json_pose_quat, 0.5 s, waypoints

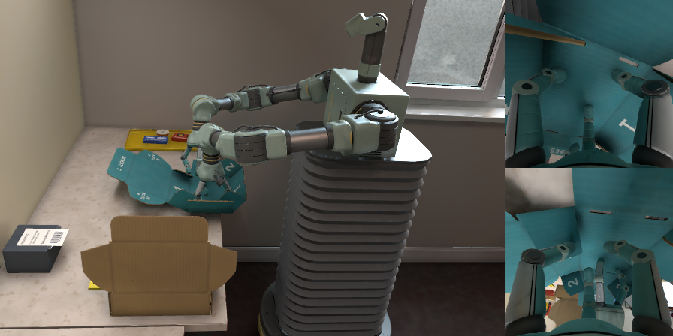R 550 -120 836, 6 40 -91, -90 42 12, 49, tips 0 -32 146, 29 17 147, -29 16 147. L 502 7 797, -1 -1 -100, 66 75 -1, 76, tips 0 46 147, 40 -23 147, -40 -23 147. Base. Camera 547 1366 1627, -12 -88 -46, -99 9 8
{"right": {"position": [0.550, -0.120, 0.836], "rotation": [0.134, -0.517, 0.831, 0.158], "gripper": 0.049, "thumb": [0.000, -0.032, 0.146], "index": [0.029, 0.017, 0.147], "middle": [-0.029, 0.016, 0.147]}, "left": {"position": [0.502, 0.007, 0.797], "rotation": [0.001, -0.351, -0.936, 0.005], "gripper": 0.076, "thumb": [0.000, 0.046, 0.147], "index": [0.040, -0.023, 0.147], "middle": [-0.040, -0.023, 0.147]}, "base": [0.000, 0.000, 0.000]}

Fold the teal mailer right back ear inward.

{"right": {"position": [0.559, -0.102, 0.812], "rotation": [0.141, -0.515, 0.829, 0.167], "gripper": 0.050, "middle": [-0.029, 0.017, 0.147]}, "left": {"position": [0.501, 0.007, 0.782], "rotation": [0.001, -0.350, -0.937, 0.002], "gripper": 0.089, "thumb": [0.000, 0.048, 0.147], "index": [0.040, -0.029, 0.148], "middle": [-0.051, -0.030, 0.148]}}
